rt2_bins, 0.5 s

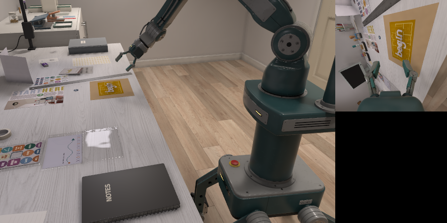R 591 -301 102, 74 9 -67, -67 -6 -74, 50. Base. Camera 542 860 476, -11 -88 -46, -99 12 0

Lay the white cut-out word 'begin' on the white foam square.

1 128 128 128 128 128 128 73 128 128 128
